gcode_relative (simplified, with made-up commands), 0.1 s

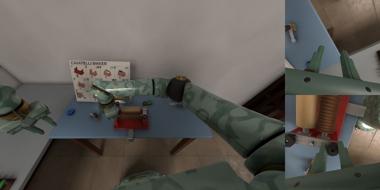R 432 87 124, 2 -1 -100, -97 -24 -1, 24. L 387 352 197, 0 -1 -100, -62 79 -1, 36. Base. Camera 145 -14 591, 66 -13 -74, -19 -98 0

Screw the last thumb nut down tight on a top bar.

T1 G91 G1 X0.0 Y0.0 Z0.0 A0.3 B-0.1 C-11.8 S0.7
